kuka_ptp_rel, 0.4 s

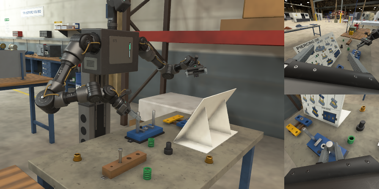R joints 1 40 -19 131 -48 -39 -121, 427 -181 119, 59 54 -61, 68 -74 0, 18. L joints 11 54 7 113 -53 20 -134, 512 308 326, 51 -85 -16, -85 -47 -22, 110. Torso joints 832. Camera 1187 -1156 506, -59 78 -21, 79 61 4

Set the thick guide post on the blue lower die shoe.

R: PTP_REL {A1 -1.12, A2 -0.88, A3 0.27, A4 -1.43, A5 1.37, A6 0.52, A7 -2.81}
R: GRIP(8.2)
